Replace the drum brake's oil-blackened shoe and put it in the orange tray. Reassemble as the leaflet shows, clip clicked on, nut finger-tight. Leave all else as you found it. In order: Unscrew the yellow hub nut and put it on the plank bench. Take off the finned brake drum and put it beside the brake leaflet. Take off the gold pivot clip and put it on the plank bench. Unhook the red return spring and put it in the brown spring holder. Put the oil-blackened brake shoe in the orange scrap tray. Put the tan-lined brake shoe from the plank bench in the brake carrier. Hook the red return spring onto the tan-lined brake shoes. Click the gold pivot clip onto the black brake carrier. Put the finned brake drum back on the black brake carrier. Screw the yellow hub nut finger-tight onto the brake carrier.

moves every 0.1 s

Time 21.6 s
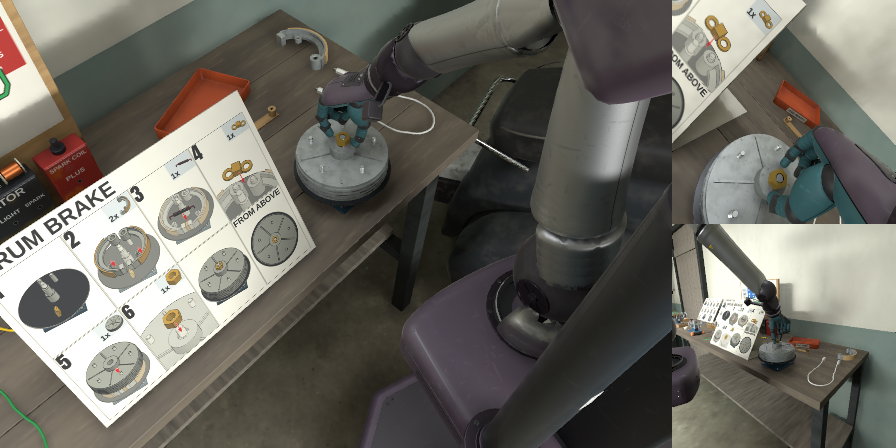C556 R503679418500600500411500546020t515522624i515572626m507543574r490540566l478539559e557566351

R511500493
R511500487
R507500483
R508499481
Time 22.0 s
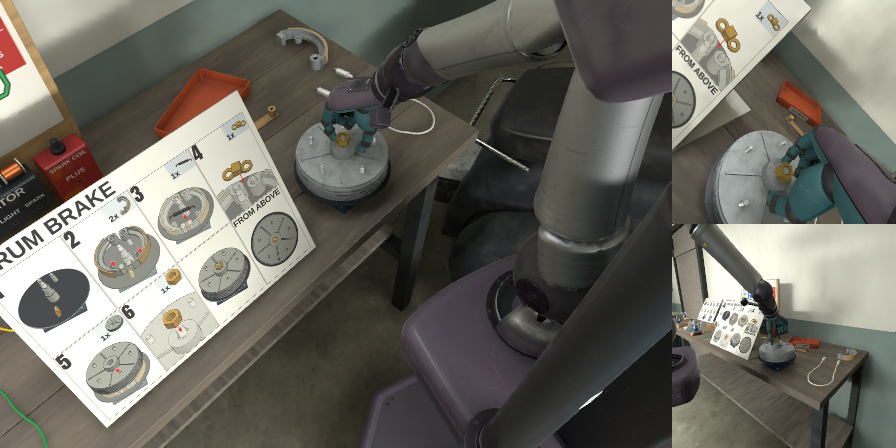C556 R506679414500600500411500546023t515522624i514577626m507543574r490540566l478539559e559566348

R513500483i501494499
R517499491i501492499
R518500502i501490499
R516499513i501491499
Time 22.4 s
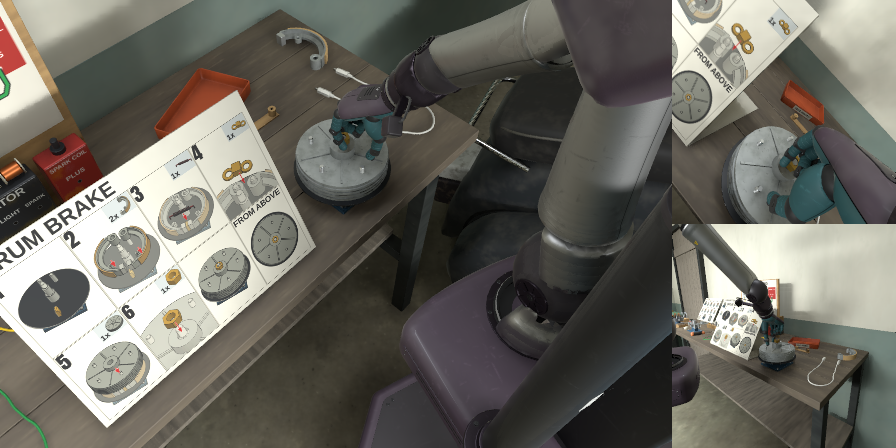C556 R510679410500600500411500545019t515522624i516569625m507543574r490540566l478539559e562565345

R512499521
R505499525500501499500i499501500
R497500524i498506501
R487501517i497508501
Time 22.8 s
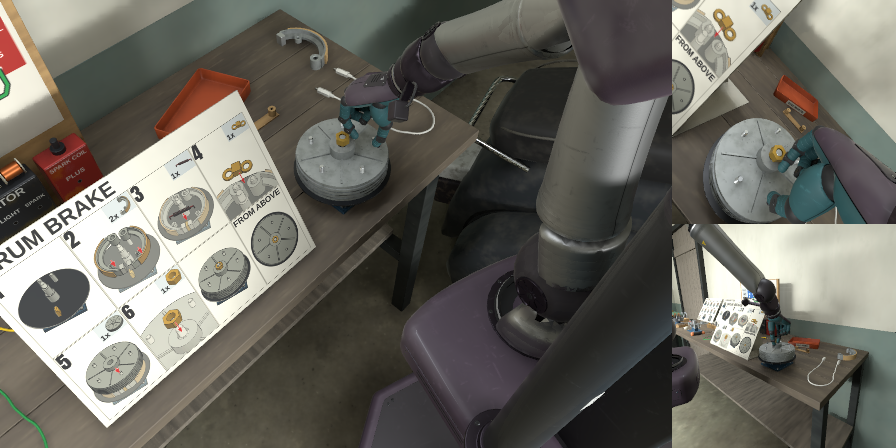C556 R512679418500600500411500546016t515522624i516564624m507543574r490540566l478539559e560566349

R482501509i498510502
R484500497i499506501
R489499487i500502500
R495499480
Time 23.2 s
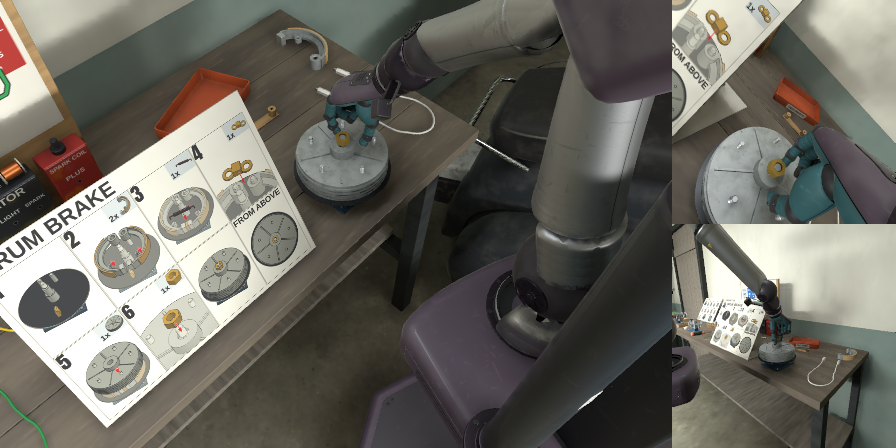C556 R506679417501600500411501546021t515522624i514573625m507543574r490540566l478539559e558566350

R499499478
R506499480i501497500
R513499483i501494500
R517499492i501492500
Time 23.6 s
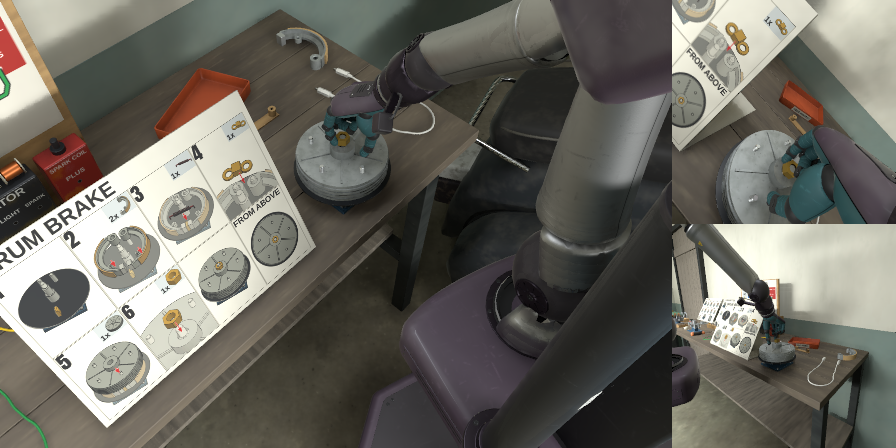C556 R507679411500600500411500546023t515522624i515578626m507543574r490540566l478539559e561565346

R518500501i501490499
R516500513i501490499
R512499520
R504500524i499501500
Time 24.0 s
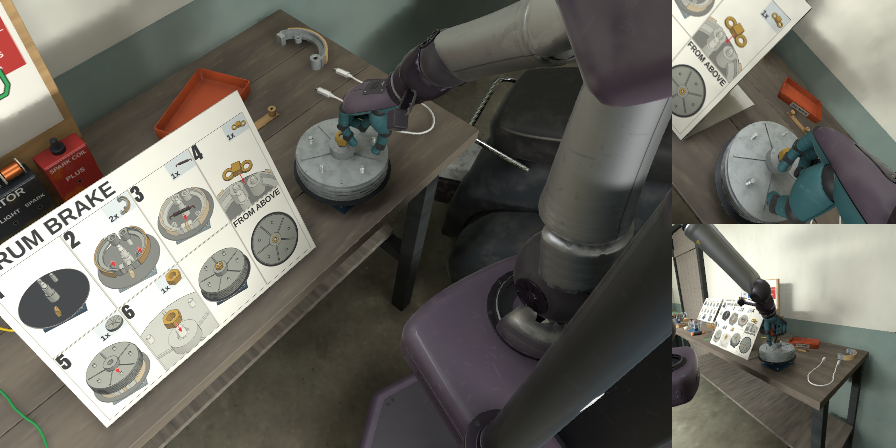C556 R512679414500600500411500546016t515522624i517562624m507543574r490540566l478539559e562565346

R497500523i498506501e487504514
R488501517i498508501
R483500509i498508501
R485500497i499505500
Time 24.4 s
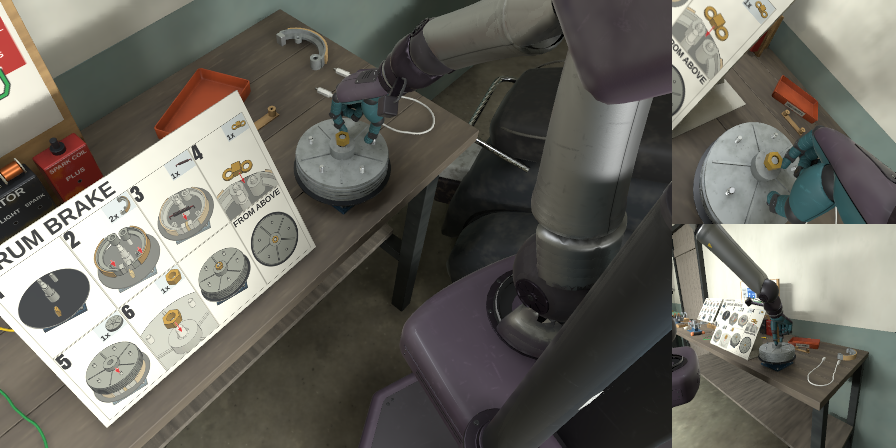C556 R508679420501600500411501546019t515523624i515570625m507543574r490540566l478539559e558566350

R490499487i500502500
R495499480
R499499478
R506499480i501497500
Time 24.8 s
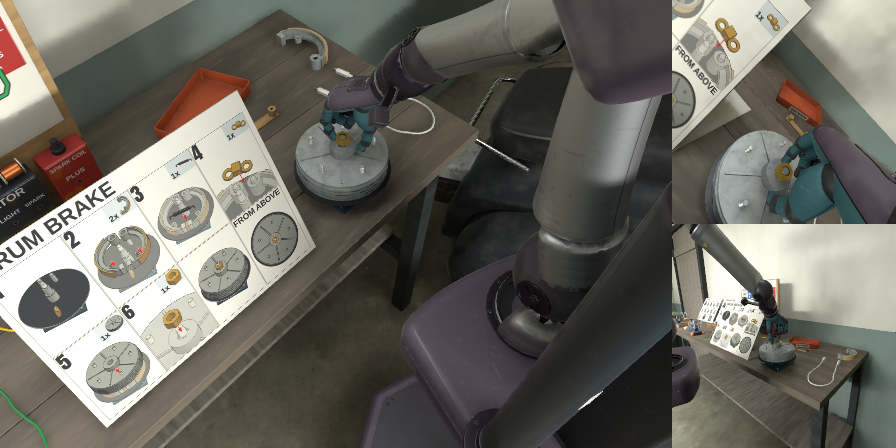C556 R506679414501600500411501546022t515522624i515576626m507543574r490540566l478539559e559566348

R513500483i501494500
R518499493i501493500
R519499503
R515499513i499497499
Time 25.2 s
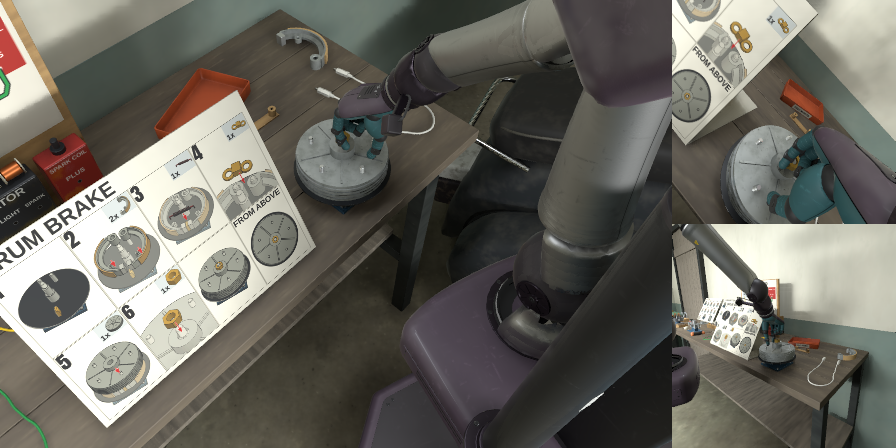C556 R510679411500600500411500546018t515522624i517567625m507543574r490540566l478539559e561565344

R511500519
R503500523i498504500
R496501523i498507501
R488501517i498509502
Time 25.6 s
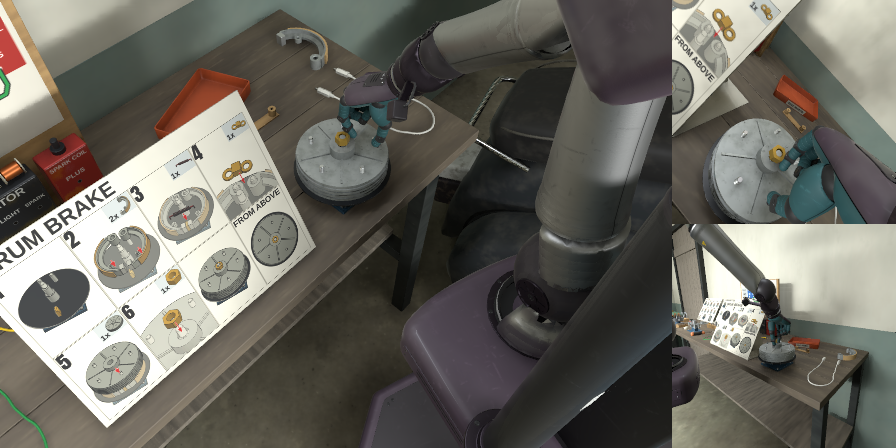C556 R511679418500600500411500546018t515522624i515568625m507543574r490540566l478539559e560566348

R482500509i499508501
R479499500i500503500
R480498494i501500500
R486498492
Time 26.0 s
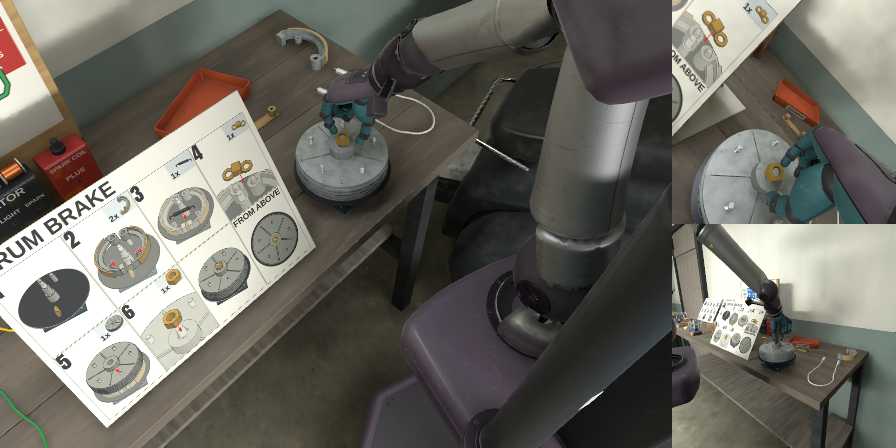C556 R505679419501600500411501546020t515522624i515572625m507543574r490540566l478539559e557567351

hold
Ri500499500
hold
hold
R501500500500513501500t500505500i500495500
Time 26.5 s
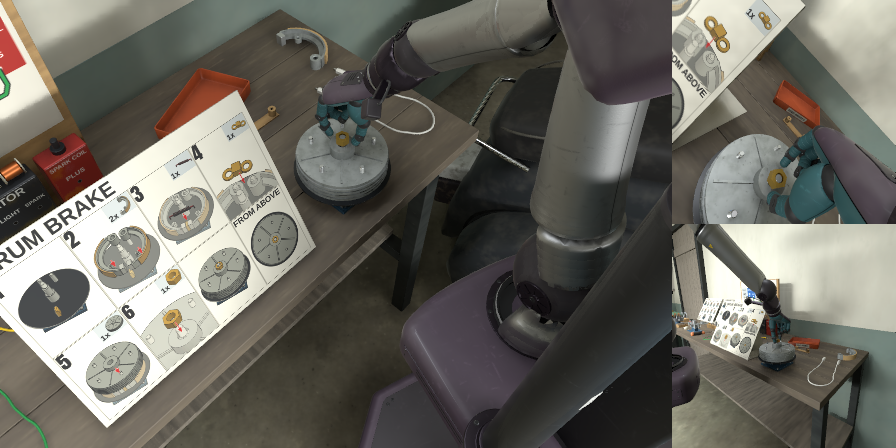C556 R503679418501600500411501546020t515522624i515571626m507543574r490540566l478539559e557566350

R501500500500525500500
R501500499500532500500t500505500i500495500
R501499499501531500500t500504500i500494500
R500499499501528500500t500499500
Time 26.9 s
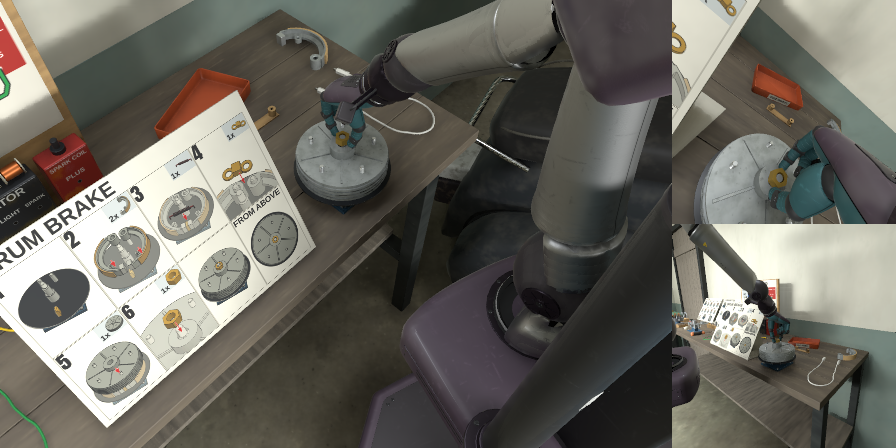C556 R504679418501600499431501573012t515527625i515565626m507543574r490540566l478539559e556566346

R500498500501520501500t500499500i500494500
Rt500503499i500497499
Rt501509498i501493498m500500499r500500499l501500499
Rt501513497i502490496m500500497r500500497l501500497
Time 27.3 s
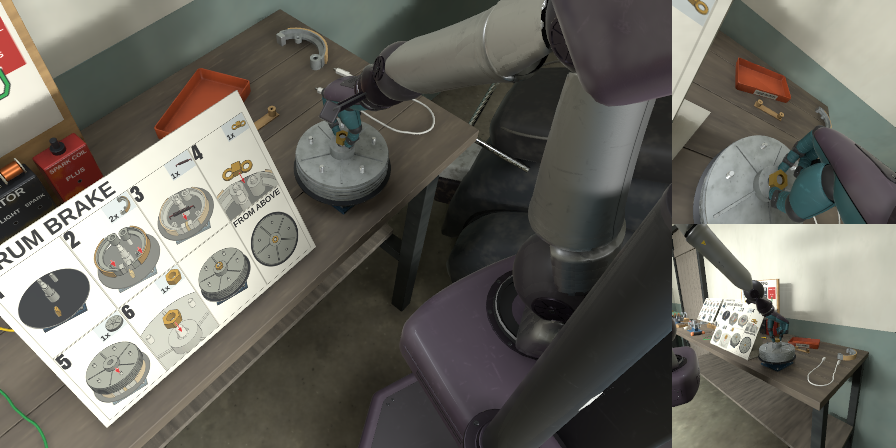C556 R503678418500600500442500581009t515528624i515562625m507544574r490540565l479539559e554566342

R502493500t501512497i502489496
R502486500m500500497r500500497
R509481504500504500500i501490497m500500497r500500497l500500498
R519483508500510500500m500500497l501500498
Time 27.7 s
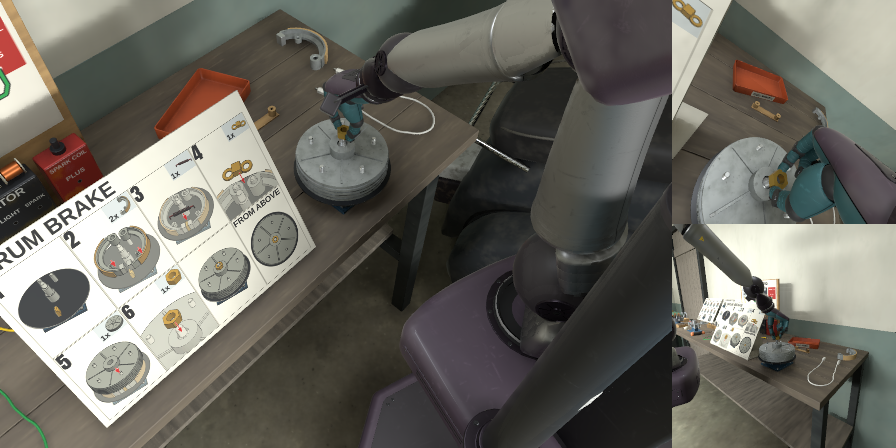C556 R505674418500600500443500582008t515529624i516561625m507544570r490540561l479539556e555565339

R531490515500516500500m500500497r500500497l501501498
R540498519500519500500m500500497r500500497l500501498
R545507522500521500500
R546515523500522500500m500500497r500501497l500500498
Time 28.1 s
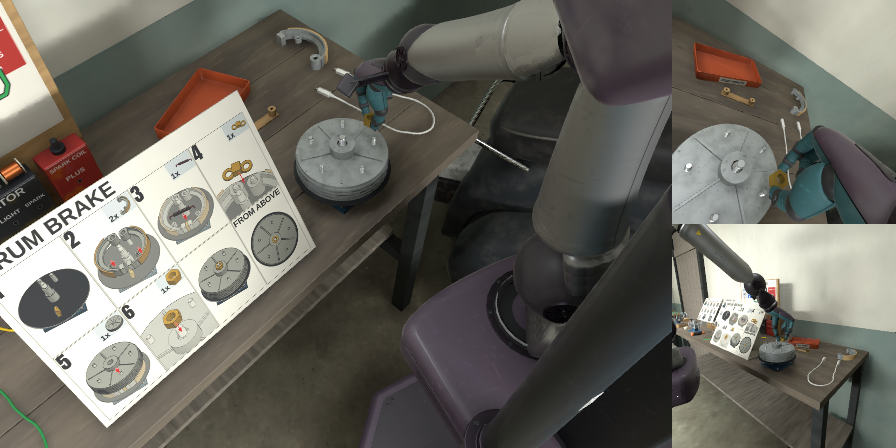C556 R517674424500600500462500593008t515529624i515561625m507544566r490540558l479540553e555565337

R543523522500523500500
R540530520500523500500m500500497l500501498
R535536517500523500500
R531542514500523500500m500501498r499501499
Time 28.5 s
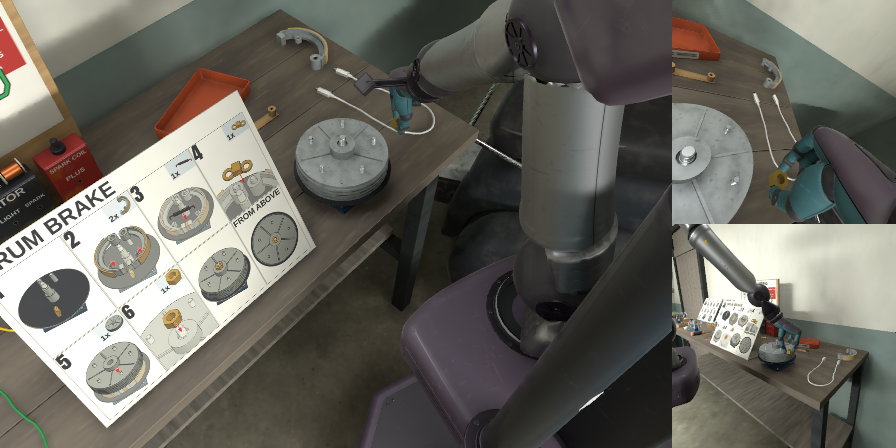C556 R530684430499600500488500599008t515529624i515561625m507544563r491541557l478541551e546567342

R524545511500522500500
R518547508500521500500
R511543505500519500500
R507538502501516500500
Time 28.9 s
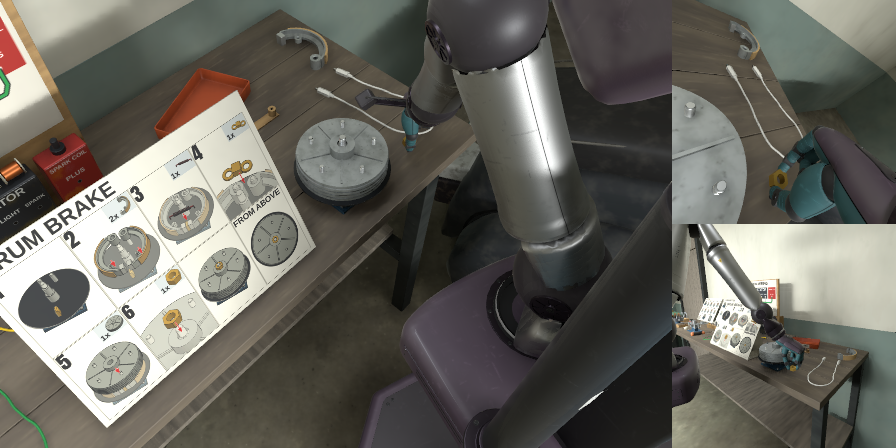C556 R535699433499600499512501599009t515529624i515561625m507545562r490542556l478541551e533574354

R503529501501511500500
R502521500
R501511500500503500500
hold
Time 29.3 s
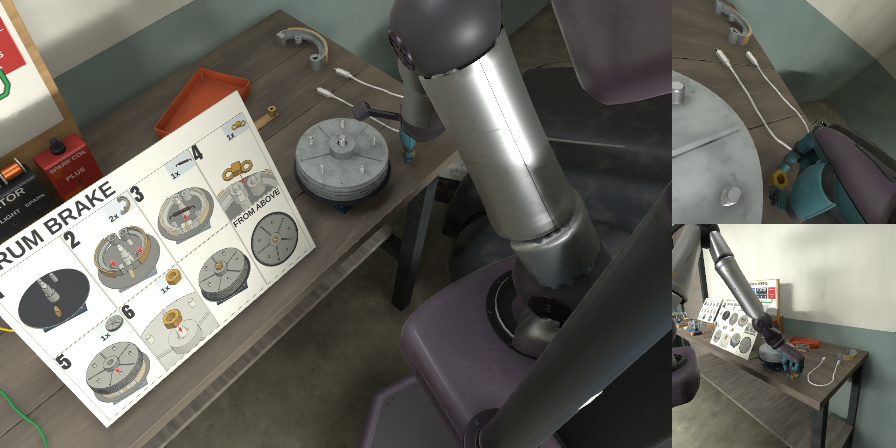C556 R536706433500600500519500598009t515529624i515561625m507545562r490542556l478541551e525580359

R501501499
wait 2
Rt501509498i501492498r500501500
R501500500500500501500t500503499i500497499
Rt500499500i500501500r500499500
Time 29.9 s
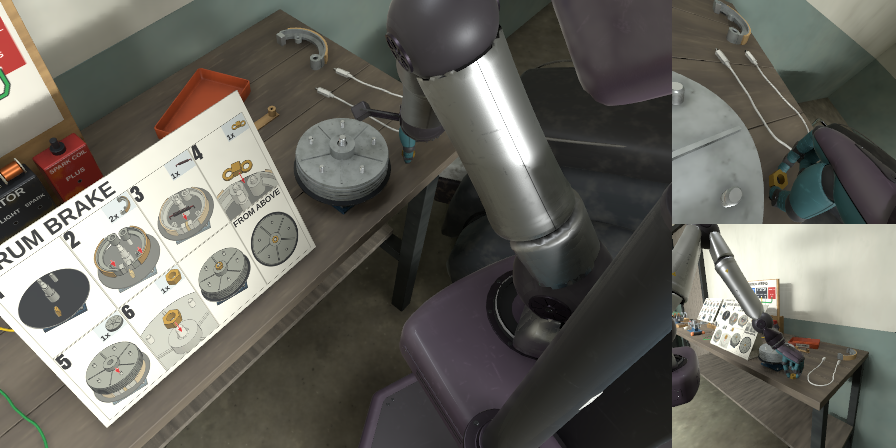C556 R536706433499600500520500598010t515528624i515561625m507545562r490542556l478541551e525580359

R501499500500500500500t500497500i500503500r500499500
R501494499t500496500i500505500
R501485499t501484500i500518500m500500502r500499502l501498502
R500471500501499505500t500482500i499522500m500498507r500499506l500498505
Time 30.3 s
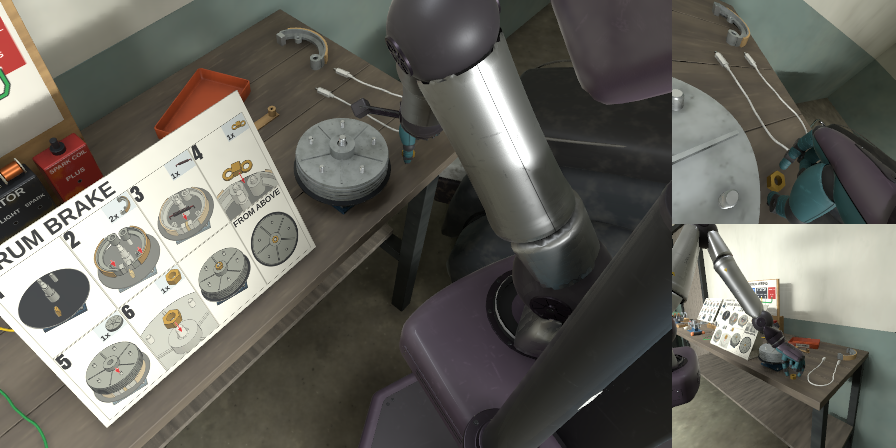C556 R536703433499600500520500598025t515518624i515573625m507545563r490541557l479540552e525580357

R498460501502498511500t500486500i500517500m499499509r500499505l500498505
R491450504503498517500t500494500i500507500m499499507
R482445506503497520500m500500505r500500502l501500502
R469446505503497521500m500500503r500500502l501500502
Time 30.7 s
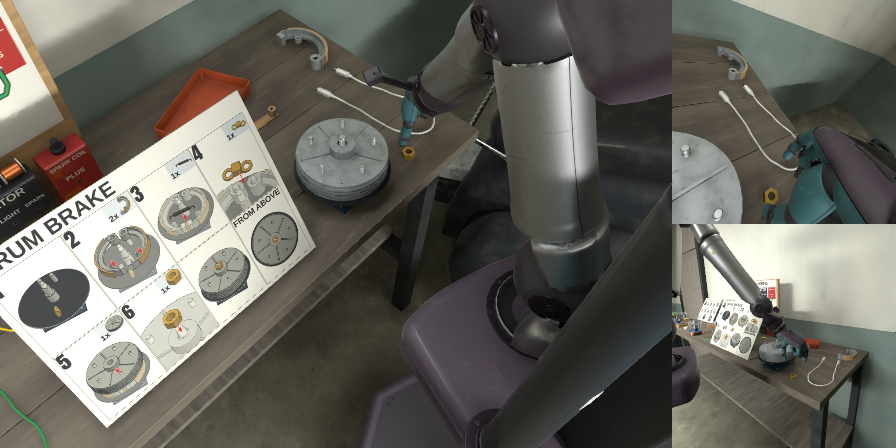C556 R531688435481598503517500599040t515509624i515585625m506543573r490540562l479539557e541570351

R461452503503497522500r500500502
R458463496503497520500r500500502l500500502
R460473488502498519500r500500502
R464481481502498517500r500500502
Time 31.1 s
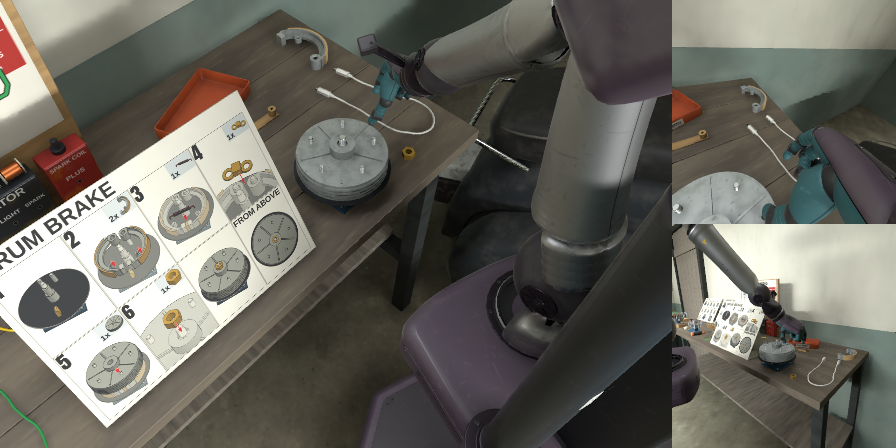C556 R517676434460591506514500599040t515509624i515585625m506543574r490540565l479539559e557566347

R471489477502499515500l500500501
R477494474502498513500
R481499472501498512500
R484504470501498512500
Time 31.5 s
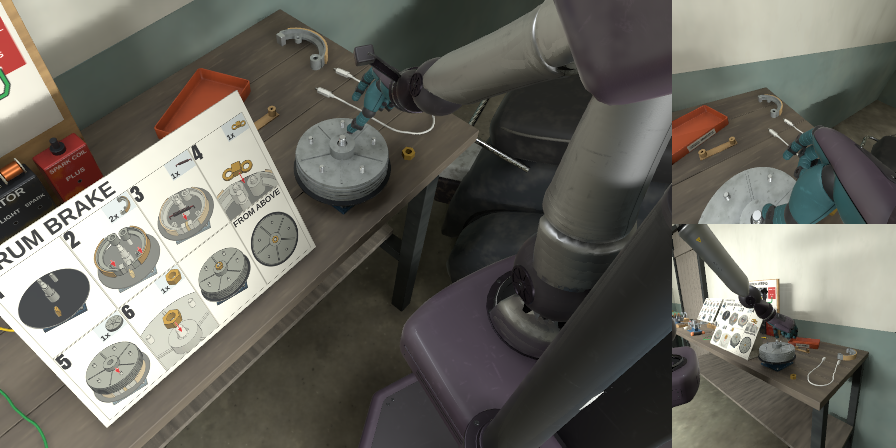C556 R508674426447584507513500599040t515509624i515585625m506543574r490540566l478539560e566565347

R486510469501498512500
R490514474501498511500
R494514482501498509500
R498510491500499506500
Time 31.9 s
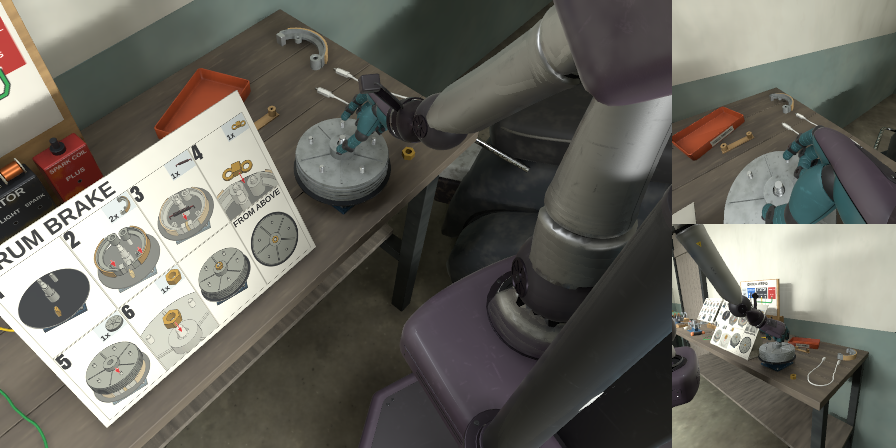C556 R504678418437577507511499599040t515509624i515585625m506543574r490540566l478539560e568566351

hold
R501502498
hold
hold
hold
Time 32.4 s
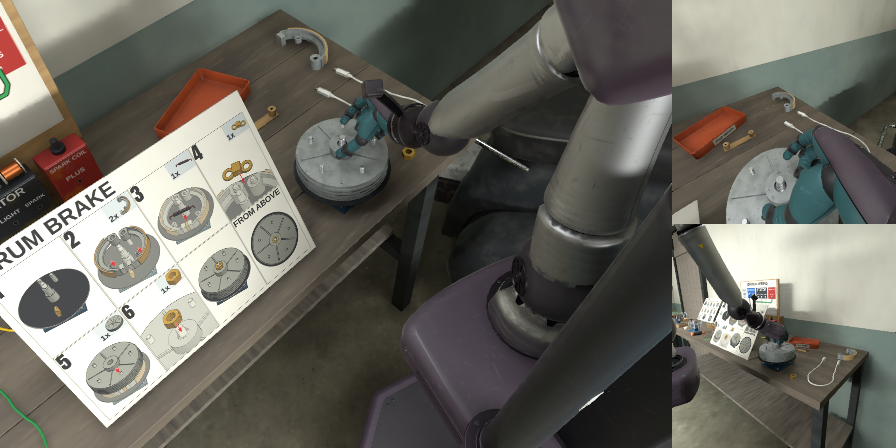C556 R504679418436576507511500599040t515509624i515585625m506543574r490540566l478539560e568566353

R501506499t500505500i500495500
R501511499e493504513
R501515499i500495500e492505518
R501515499t500504500i500495500e492505518
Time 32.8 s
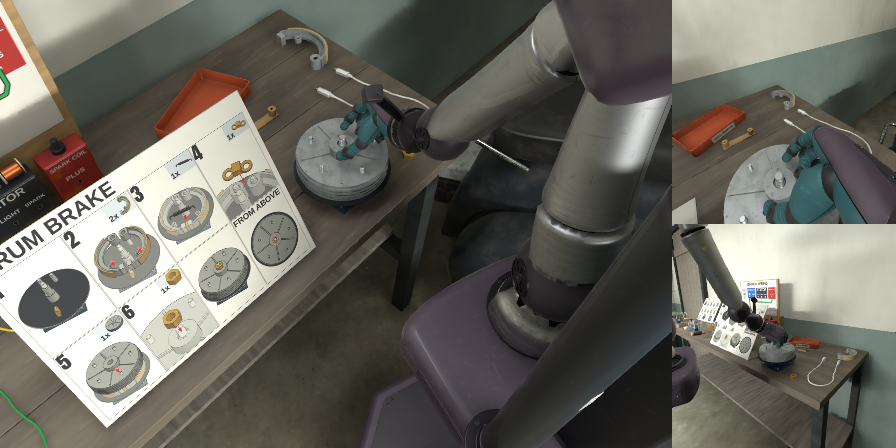C556 R504682417436576507511500599034t515513624i515580625m506543574r490540566l478539560e567567357

Ri500495500e496504513
Rt500503500i500495500
Rt500504500i500495500
Rt500504500i500496500
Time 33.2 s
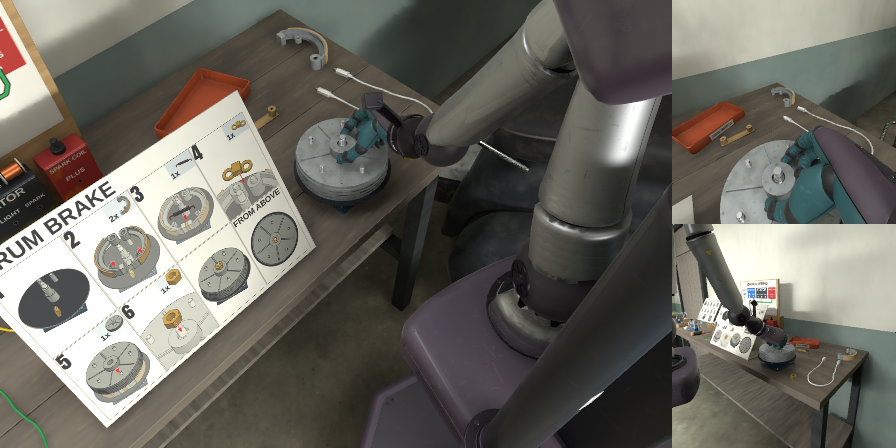C556 R504684417436576507511500599027t515517624i515574625m506543574r490540566l478539560e566568360

R501500500t500504500i500499500
Rt500505499i500494499
Rt501517497i502483496m500500498r500500498l501501498
Rt502528493i504472492m500500497r500500497
Rt502531491i504470490m500500497l501501497
Rt502532491i503470490m500500497r500500497
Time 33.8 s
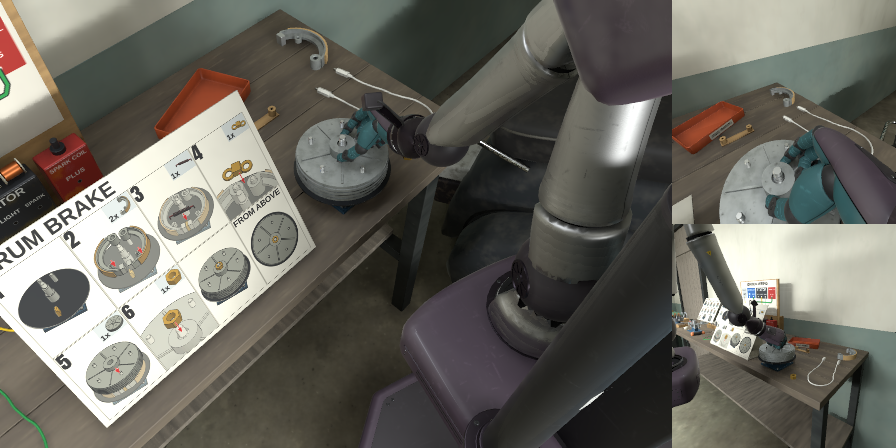C556 R504684417436576507511500599023t515519624i515571625m506543571r490540563l479540557e566568360

Ri503470490m500500497r500500497l500500498
R501498499m500500497l500500498
R501491499m500500497r500500497l500500498
R501482499
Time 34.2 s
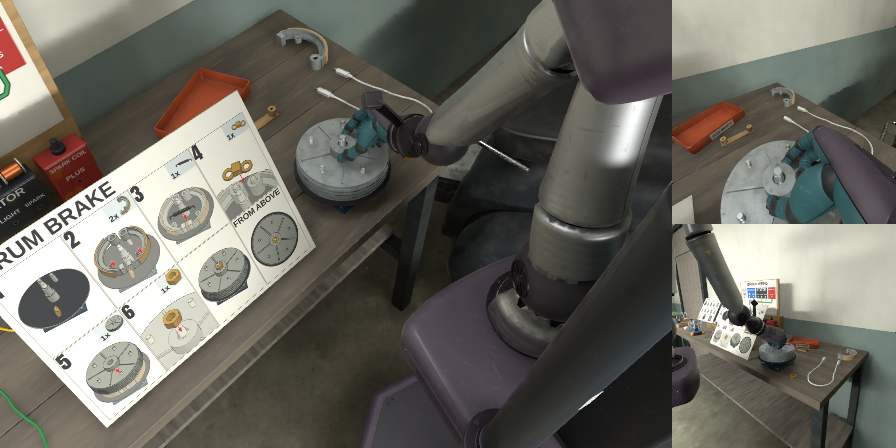C556 R504683417436577507511500599023t514519624i514571625m506543567r490540560l479540554e566568359

R501467500m500500497r500501497l500501498
R500456500
R496456503500496500500
R491464507500491500500t506532490m500501498r500501498l500501498
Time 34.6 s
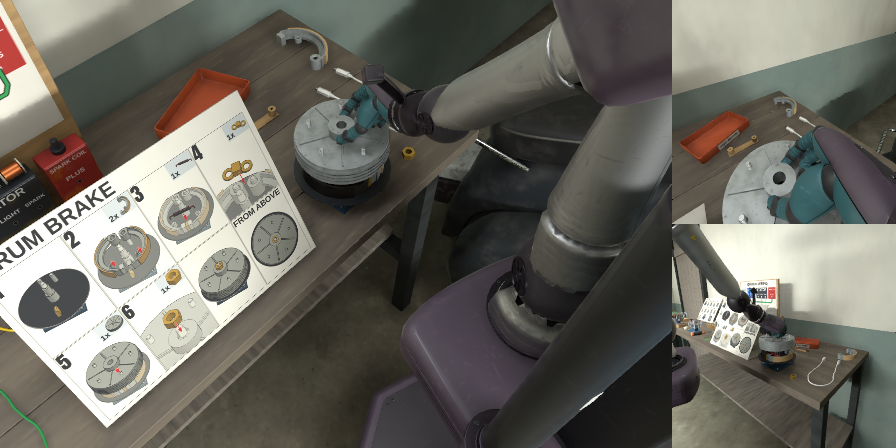C556 R503671418436576505508500600023t513519624i514571625m506543564r490541558l478541553e569565344

R487472511500487499500e514500498
R481478515500484499500e522504521
R471481518500481500500t505531491m500501499r499502499e535510548
R461485520500478501500e546521572
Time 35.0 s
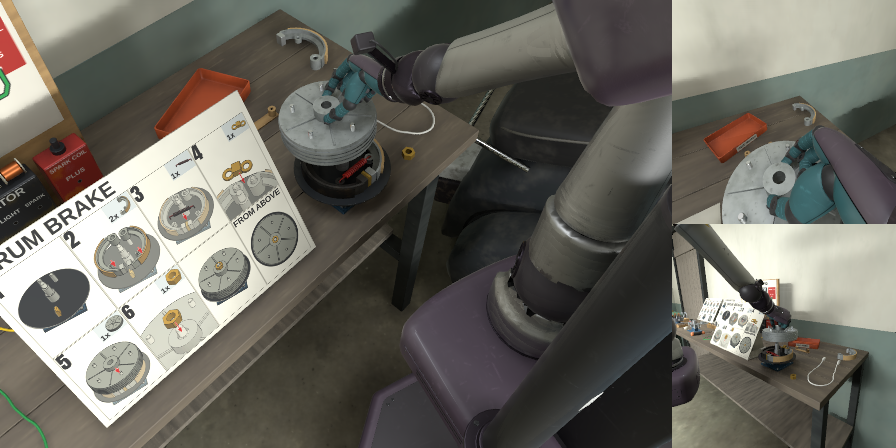C556 R496664422437577493490501599024t514520624i514572625m506545563r490543556l478542551e575565348

R454489518501477501500e550534588
R451495513501476501500e544547593
R450500506501476501500e534557592
R451506498500476501500e521564586
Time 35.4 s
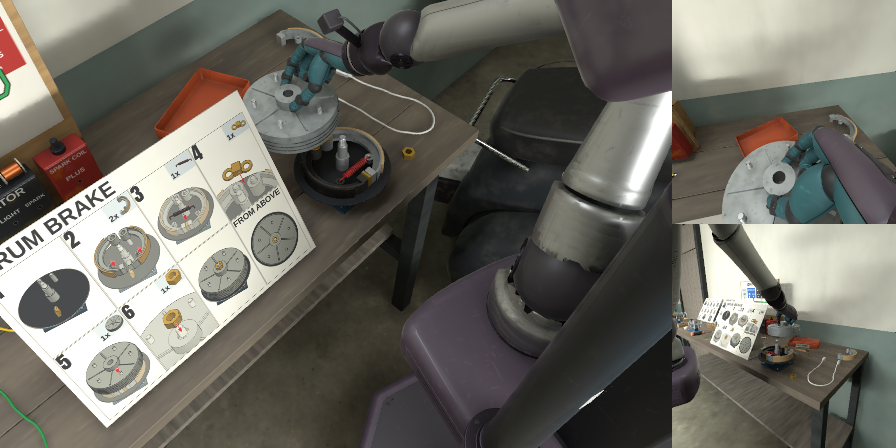C556 R480663426441577476463500593024t514520624i514572625m506545562r490543556l478542551e591578377

R452512491500476501500e509569579
R455519487501476500500e498572571
R459525483500476500500
R465531483500476500500
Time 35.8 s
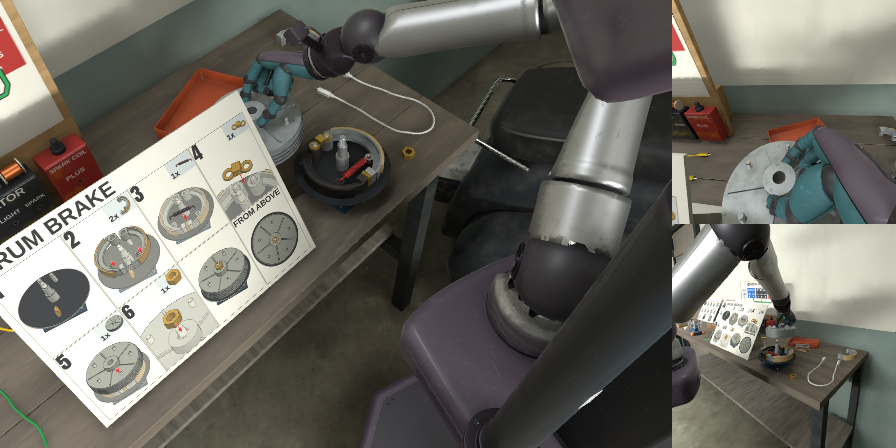C556 R465670422450577461439500579024t514520624i514572625m506545562r490543556l478542551e593601402

R472536484500476501500
R481539488500479501500
R489540492500483501500
R496537496500489500500e494549516
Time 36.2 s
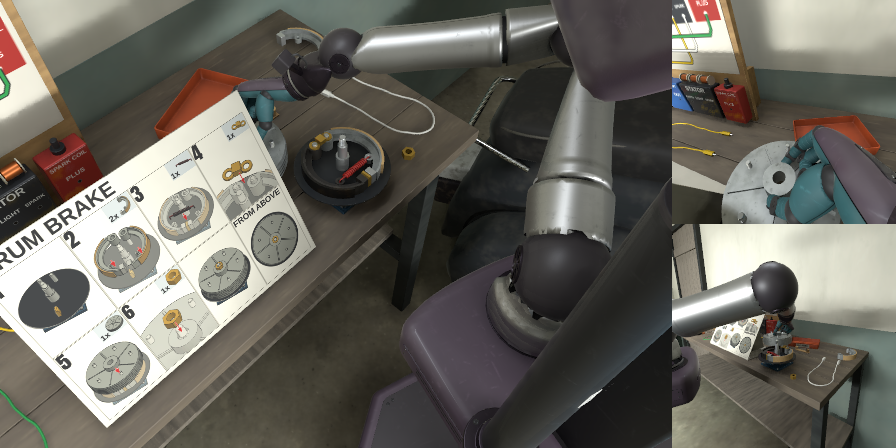C556 R458684418460577450422500563024t514520624i514572625m506545562r490543556l478542551e589626416

R499535498e496536510
R501529500
R501524499
R501515499
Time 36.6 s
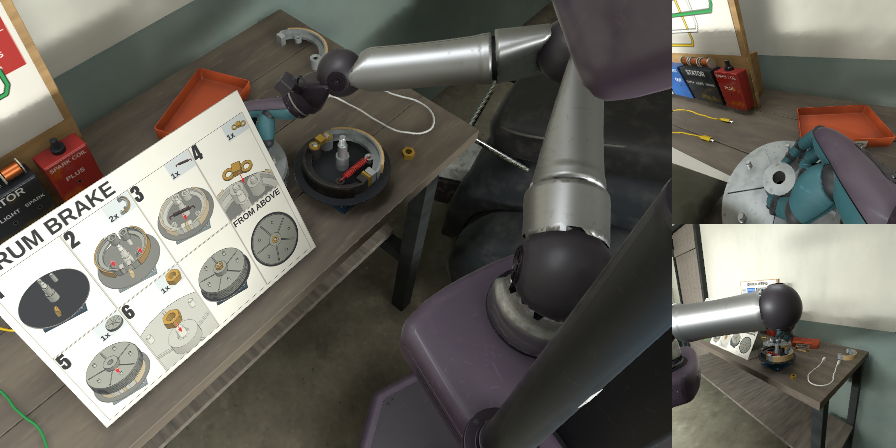C556 R458694418462577449420500560024t514520624i514572625m506545562r490543556l478542551e588636418

hold
hold
hold
R501501500500500501500t502522495i504478494
Rt500507499i501493499
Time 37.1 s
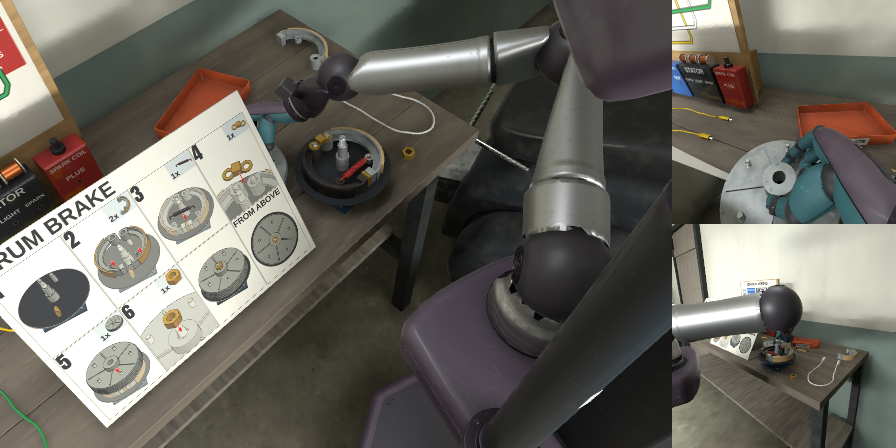C556 R458695418461576449420500560024t515519624i514572625m506545562r490543556l478542551e587637419

Rt500499500i500501500
R500499499t499497500i499503500
R500492499t500495500i500505500m500500501
R502483499501501499500t500493500i500508500m500499505r500499502l500500503
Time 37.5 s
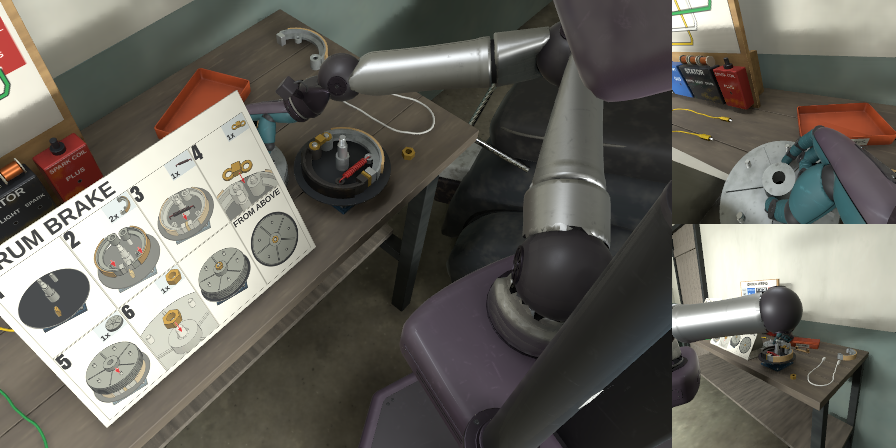C556 R458694418461576449420500560031t515515624i514576626m506545563r490543556l478542551e588638419

R511471502503502497500t500495500i501506500m500499506r500498506l501498505
R523464506506503495500t500499500i501503500m500500506r500498504l500499503
R539465511508504494500m500500506r500498506l501498505e530460481
R553472516509505493500m500500505r500499505e541464476
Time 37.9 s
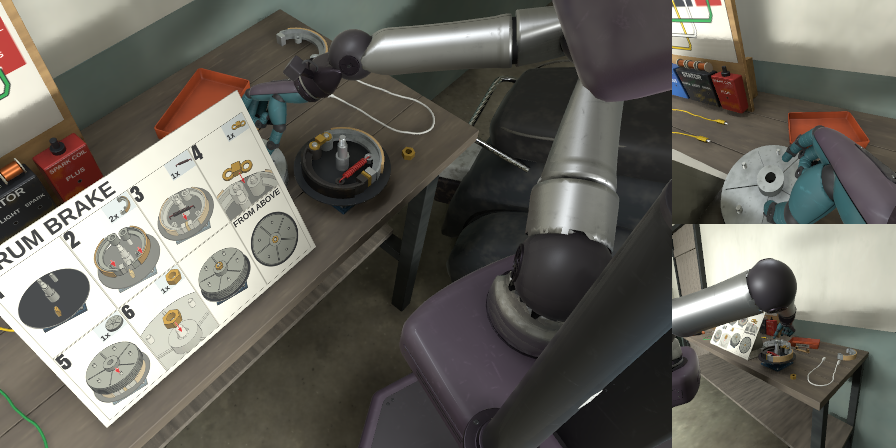C556 R466684420463581455423500563035t515512624i515581626m506544571r490540562l478540557e592626415

R560482518509506493500m500499504e545470473
R561490519509506492500l500500502e543475472
R553498516508505493500r500500501
R544503513507504494500r500500501
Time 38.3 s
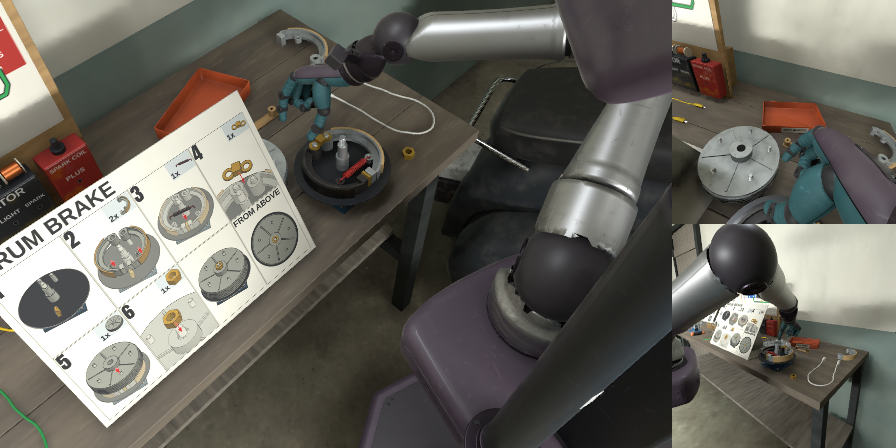C556 R486681427468588466427500568034t515513624i515581626m506543574r490540565l478539559e606617405

R531506509505502495500
R521507506
R511506503502501498500
hold
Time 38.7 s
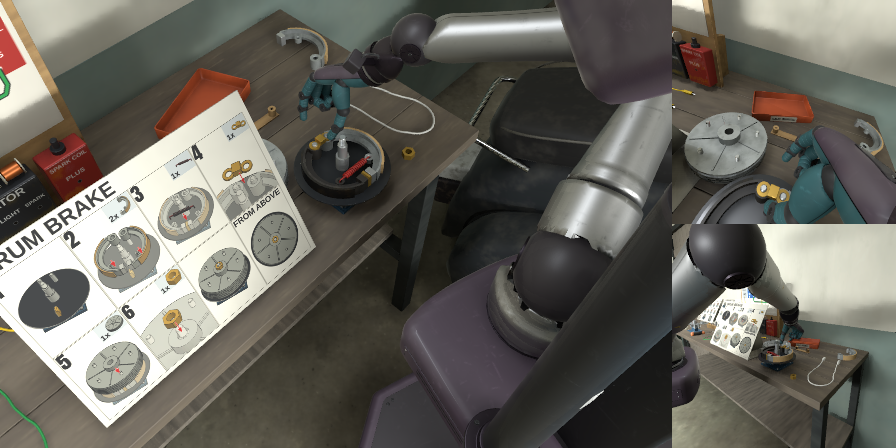C556 R493683429470591470428500570034t515513624i515581626m506543574r490540566l478539560e611614401

hold
hold
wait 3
R499499498
hold
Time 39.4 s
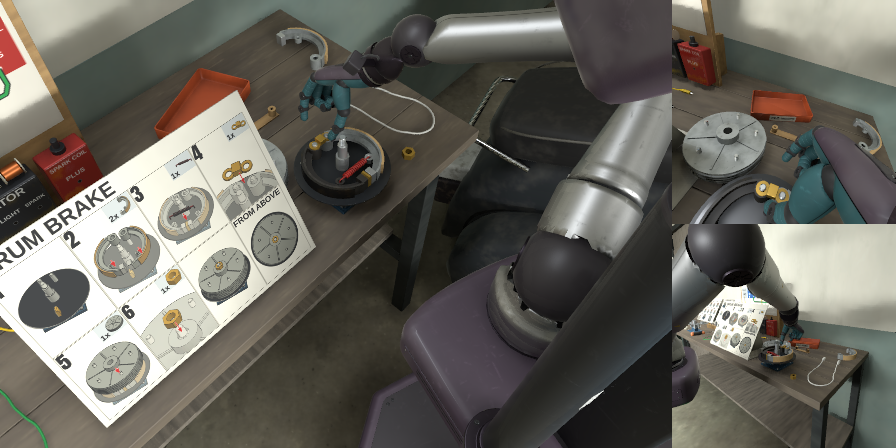C556 R493684429470591470429500570034t515513624i515581626m506543574r490540566l478539560e611613401

hold
hold
hold
R502504498500499500500t500505500i500495500
R503508496
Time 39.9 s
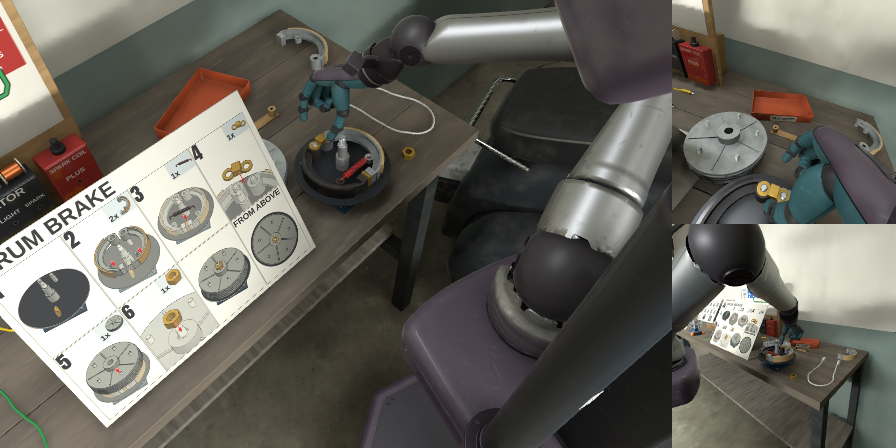C556 R493684429470591470428500570031t515515625i515578626m506543574r490540566l478539560e611613401

R505513495i500495500
R505513495500499500500t500504500i500495500
R504512496t500504500i500494500
R503509497t500504500i500494500
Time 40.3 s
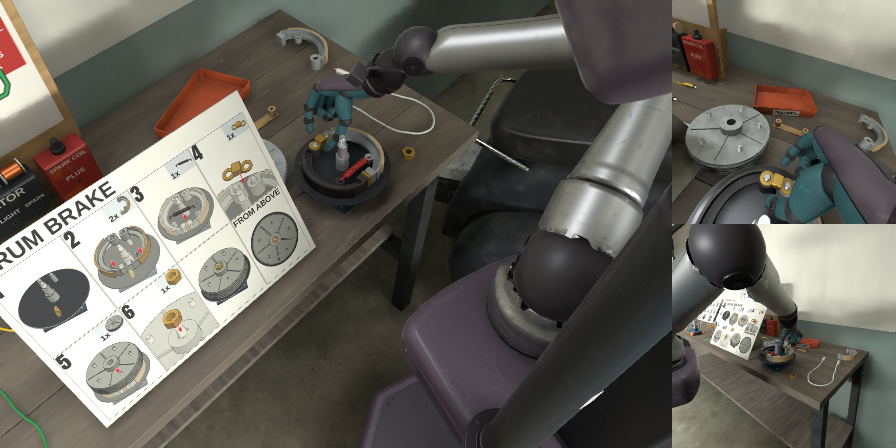C556 R494688427471591470428500569023t515520625i515572626m506543574r490540566l478539560e611615401

Rt500504500i500494500
Rt500504500i500494500
R500500499t500505500i500494500
Rt500505500i500494500
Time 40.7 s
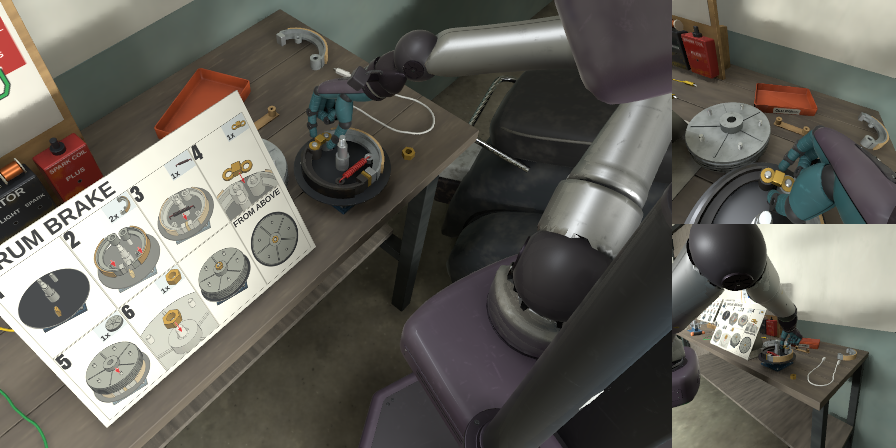C556 R494689427471591470428500569014t515525625i515565626m506543574r490540566l478539560e611615402

Rt500505500i500494500
Rt500505500i501494500
Rt500505500i501494500
Rt500505500i500498500
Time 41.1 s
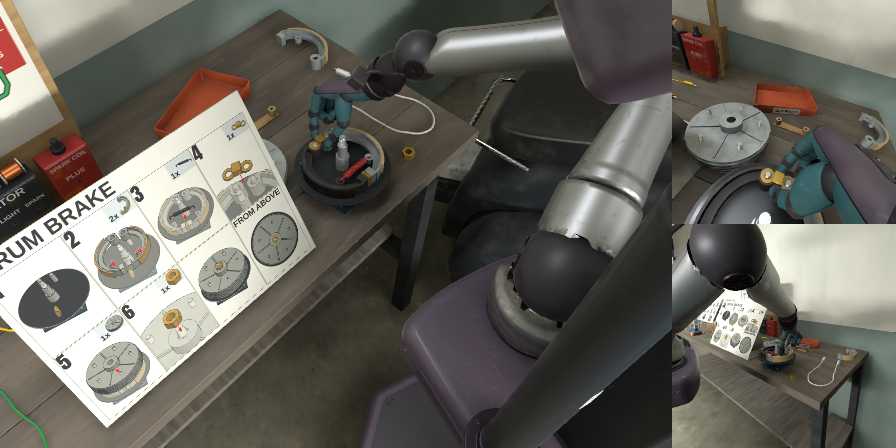C556 R494689427471591470428500569006t515531625i516560627m506543574r490540566l478539560e611615402

Rt500505500i500499499
Rt500505500
Rt500504499i501491498
Rt501510496i503483495m500500498r500500498l501500498
Rt502517494i504477492m500500497r500500497
